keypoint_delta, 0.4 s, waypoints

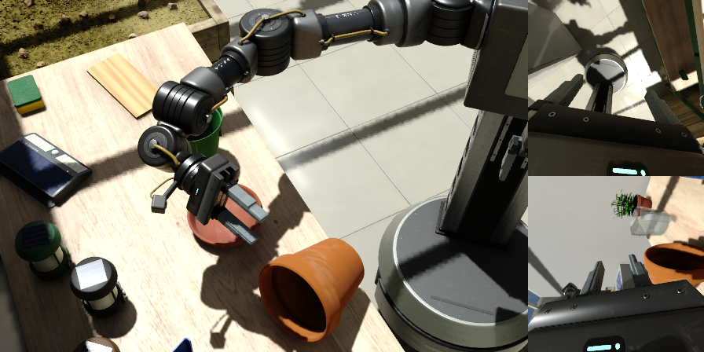R -27 846 558, 74 13 -66, -31 94 -15, 44. L 471 883 673, 0 100 0, -95 0 31, 110. Camera 1111, -1 79 61, 100 1 0

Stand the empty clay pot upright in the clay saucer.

R579453428533547556527546576 L500500500
